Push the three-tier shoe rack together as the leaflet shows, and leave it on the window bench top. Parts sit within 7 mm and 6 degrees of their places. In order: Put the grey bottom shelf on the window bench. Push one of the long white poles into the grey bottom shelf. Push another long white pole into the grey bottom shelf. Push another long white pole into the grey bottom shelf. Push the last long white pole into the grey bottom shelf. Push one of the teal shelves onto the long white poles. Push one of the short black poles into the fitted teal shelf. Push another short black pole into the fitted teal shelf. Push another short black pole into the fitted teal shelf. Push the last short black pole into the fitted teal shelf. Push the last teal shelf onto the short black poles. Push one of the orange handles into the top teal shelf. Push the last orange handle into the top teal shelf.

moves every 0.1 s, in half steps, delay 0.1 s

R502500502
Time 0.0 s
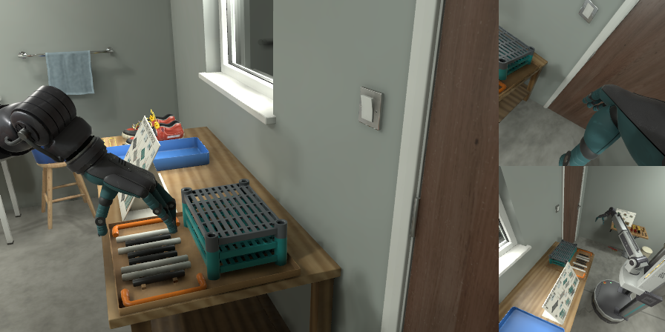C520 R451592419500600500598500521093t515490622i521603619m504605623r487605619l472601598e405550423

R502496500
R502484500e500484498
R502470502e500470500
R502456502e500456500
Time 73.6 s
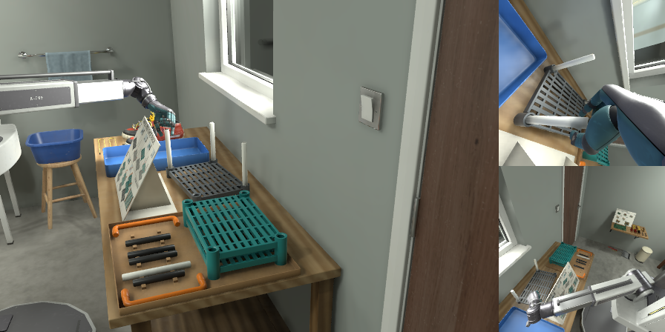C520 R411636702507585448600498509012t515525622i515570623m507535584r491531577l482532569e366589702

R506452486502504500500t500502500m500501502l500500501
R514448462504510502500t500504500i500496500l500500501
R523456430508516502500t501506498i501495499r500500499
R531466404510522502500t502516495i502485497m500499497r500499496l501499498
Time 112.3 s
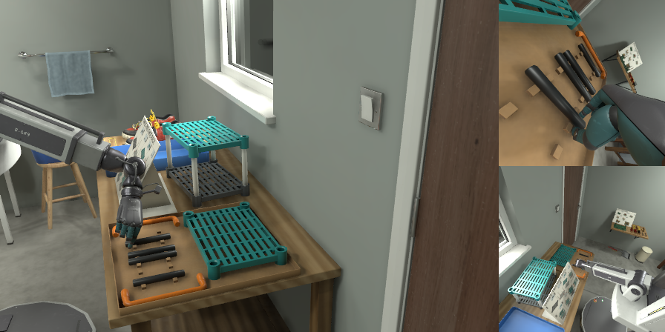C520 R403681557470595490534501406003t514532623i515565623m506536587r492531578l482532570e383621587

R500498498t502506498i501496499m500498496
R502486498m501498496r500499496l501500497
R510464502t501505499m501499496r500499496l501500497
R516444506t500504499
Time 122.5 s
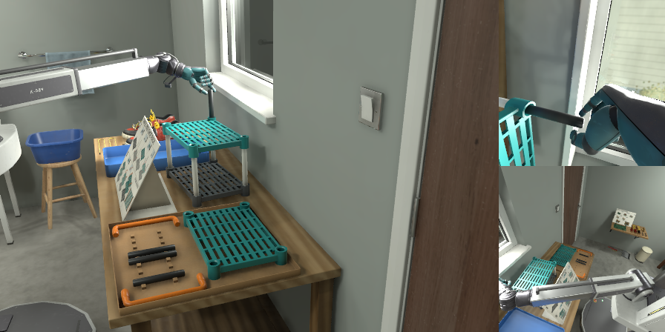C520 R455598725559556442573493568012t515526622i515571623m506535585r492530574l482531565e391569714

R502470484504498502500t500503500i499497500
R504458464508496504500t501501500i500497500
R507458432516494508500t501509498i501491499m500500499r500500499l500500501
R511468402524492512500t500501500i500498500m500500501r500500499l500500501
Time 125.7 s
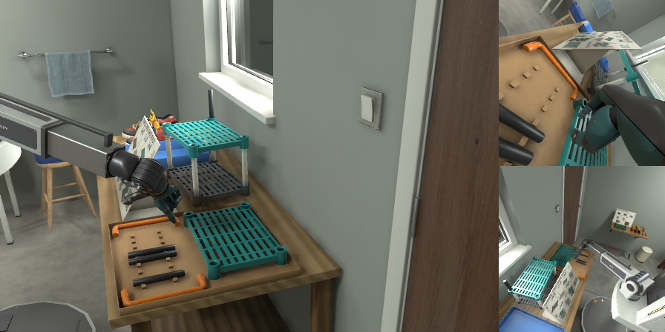C520 R437662556533594510476498597008t514529622i515566623m506536587r491531578l481532571e409608534

R498562474494492504500
R500542492496496502500
R500522500
hold
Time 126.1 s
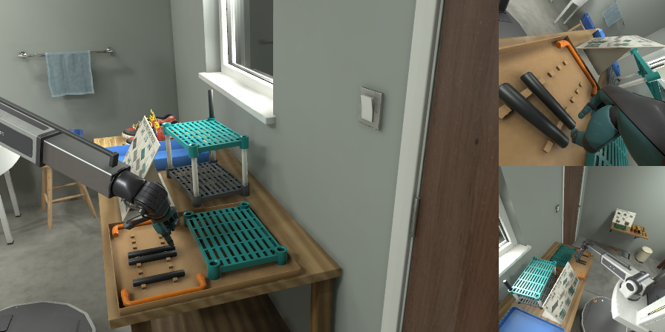C520 R436675549530595510468500595008t514529622i515566623m506536587r491531578l481532571e412618528

hold
hold
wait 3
R500502502
hold
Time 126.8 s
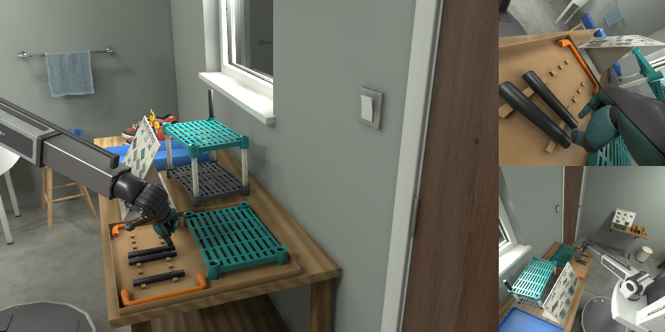C520 R436675549529595510468500595008t514529622i515566623m506536587r491531578l481532571e412619528

R502500502
hold
hold
R500502502
R502504506
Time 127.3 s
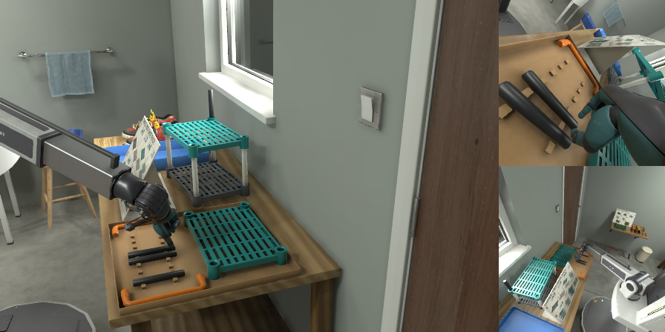C520 R436676549529595510468500595008t514529622i515566623m506536587r491531578l481532571e412619529

R504506510
R504512508
R502518504
R500520500
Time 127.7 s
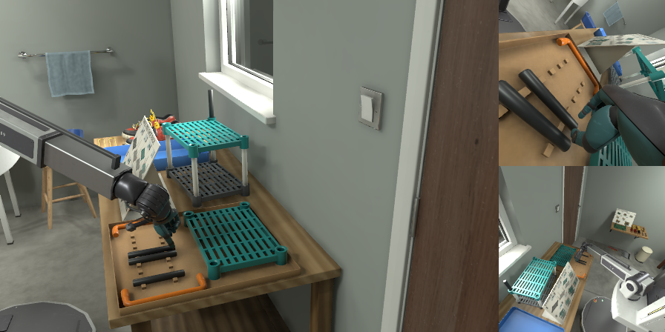C520 R437677550529595510468500595008t514529622i515566623m506536587r491531578l481532571e413620530

R500518500
R502514500
R502510500
Rt501499500
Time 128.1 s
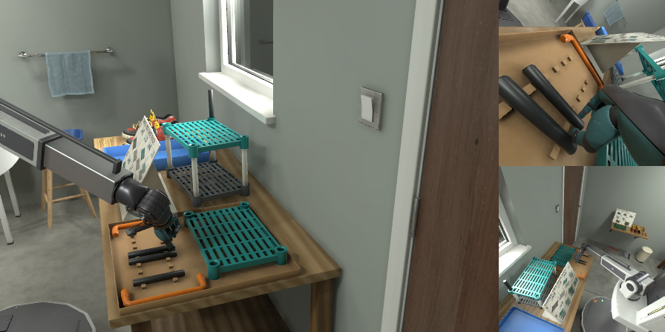C520 R436681550529595510468500595006t514530622i515566623m506536587r491531578l481532571e413624530

Rt501501500i500501500
Rt501504500i500498500
hold
hold
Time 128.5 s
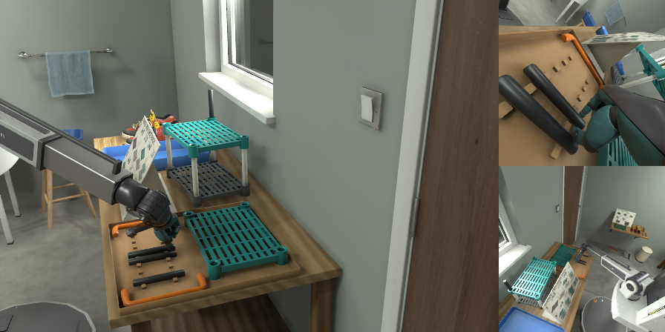C520 R436681550530595509468501595004t514532621i515566623m506536587r491531578l481532571e413624530

Rt502499500i500501500
Rt502503499i500498500m500500498r500500498l501500499
R502502502m500499496r500499496l501500497
R502496502t502504499i501496499m500498496
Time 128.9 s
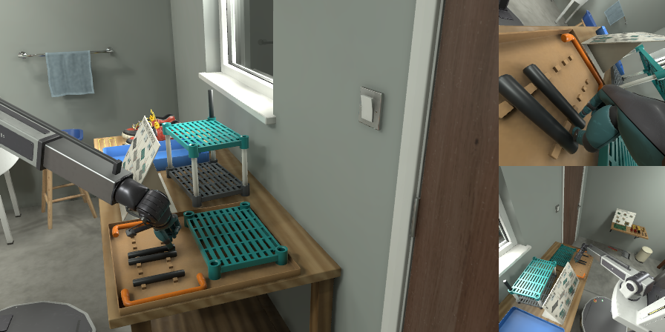C520 R436681550530595509468500595004t514532621i515565623m506536586r491531578l482532570e413624530

R502486502m500498496r500499496l501499497
R500466500m500499497r500499496l501500497
R500446500t500504500m500499497
R500430500r500500497
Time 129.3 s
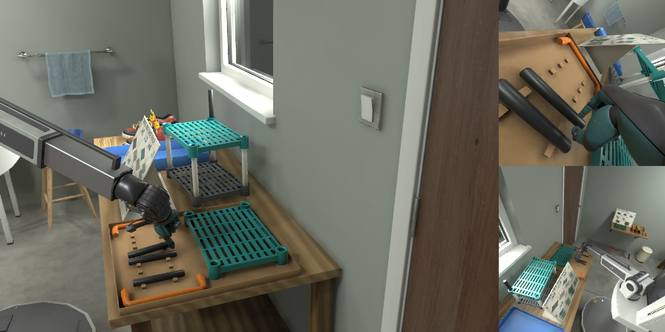C520 R436676550529595510468500595002t515533621i516564622m506534581r492530573l482531566e413621530

R502420500
R502416500
R500416502
R500420502
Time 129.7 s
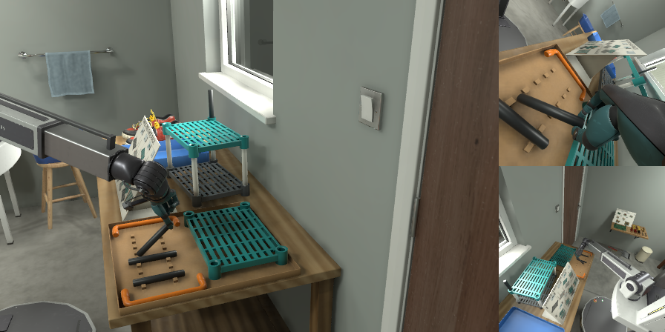C520 R436659550530595509468500595001t515533622i516565622m506534580r492530572l482532565e412606530

R502424500
R502442500
R502462500
R502482502
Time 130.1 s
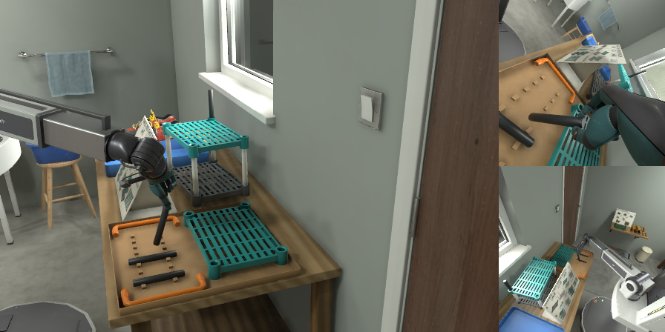C520 R436645550530595509468500595001t515533622i516565622m506534580r492530572l482532565e412593530

hold
hold
hold
hold
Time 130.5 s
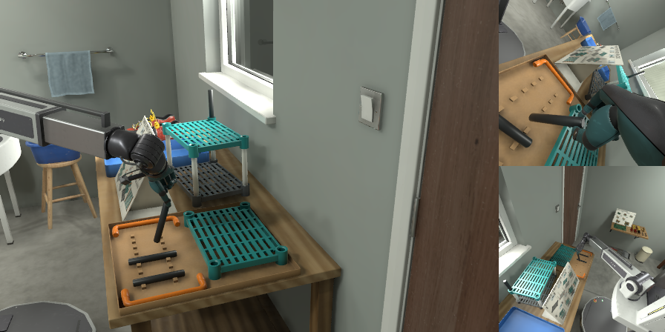C520 R436643550529595510468500595001t515533622i516565622m506534580r492530572l482532565e412591530

R508492512502500498500t500507497i500494499m500500498r500500498l501499499
R518482530502500494500m501499496r500499496l501499498
R531468554504500488500t500507497l501500497
R543458575506500484500t500504499i501495500m500499497r500500496l501500498
